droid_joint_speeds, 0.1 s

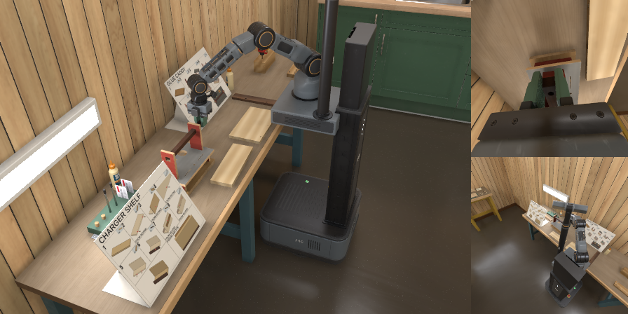R joints -50 47 75 1 57 -40, 421 430 177, 0 2 -100, -100 2 0, 19. Torso joints 561. Base. Camera -459 1922 1305, 34 -71 -61, -91 -40 -5

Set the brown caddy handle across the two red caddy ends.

[-0.02, 0.03, -0.04, 0.00, 0.02, 0.02, 1.00, 0.000, 0.000, 0.000, 0.00]
